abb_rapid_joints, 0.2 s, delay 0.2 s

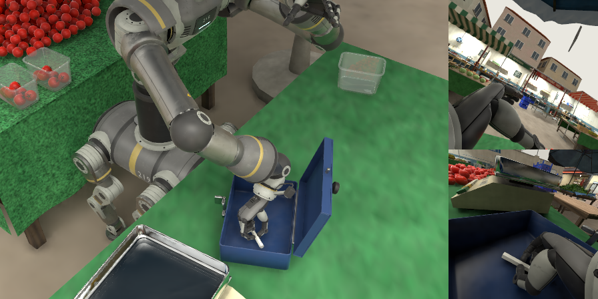R joints 107 29 -127 90 -117 91 23, 616 -263 7, 39 -23 -89, -50 -86 0, 1, tips 15 28 91, 16 45 92, 5 37 57, -8 35 50, -18 34 46. L joints 95 13 -42 127 17 -75 112, 604 -93 577, 36 -92 -14, -89 -30 -34, 81, tips 13 10 103, 18 -89 104, 3 -89 105, -11 -90 102, -24 -88 86. Torso joints 159. Camera 1052 -976 1129, -44 58 -69, 79 61 0
T_ROB_R: MoveAbsJ [106.7,29.0,-126.9,90.4,-116.6,91.4,23.4], vmax, fine, tool0;
T_ROB_R: g_MoveTo 1.1;
T_ROB_R: Set_thumb [15.2,27.7,91.1];
T_ROB_R: Set_index [15.8,45.4,92.3];
T_ROB_R: Set_middle [5.1,37.3,57.2];
T_ROB_R: Set_ring [-8.2,34.6,50.2];
T_ROB_R: Set_little [-18.3,33.7,46.1];
T_ROB_L: MoveAbsJ [94.9,13.2,-41.9,126.7,16.5,-75.3,112.4], vmax, fine, tool0;
T_ROB_L: g_MoveTo 80.6;
T_ROB_L: Set_thumb [12.6,9.9,103.4];
T_ROB_L: Set_index [17.7,-88.6,104.4];
T_ROB_L: Set_middle [3.3,-89.1,105.2];
T_ROB_L: Set_ring [-10.5,-89.6,102.1];
T_ROB_L: Set_little [-23.6,-87.6,85.9];
Set_torso [158.5];

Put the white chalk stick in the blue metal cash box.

T_ROB_R: MoveAbsJ [106.9,29.2,-126.8,91.1,-116.6,91.8,23.8], vmax, fine, tool0;
T_ROB_R: g_MoveTo 2.5;
T_ROB_R: Set_thumb [15.3,26.7,91.1];
T_ROB_R: Set_index [15.8,46.4,92.3];
T_ROB_R: Set_middle [5.0,37.3,56.0];
T_ROB_R: Set_ring [-8.2,34.7,50.1];
T_ROB_R: Set_little [-18.3,33.7,45.0];
T_ROB_L: g_MoveTo 66.2;
T_ROB_L: Set_thumb [12.8,0.2,104.8];
T_ROB_L: Set_index [17.7,-79.1,105.5];
T_ROB_L: Set_middle [3.4,-79.4,105.2];
T_ROB_L: Set_ring [-10.5,-79.8,102.1];
T_ROB_L: Set_little [-23.5,-78.9,90.8];
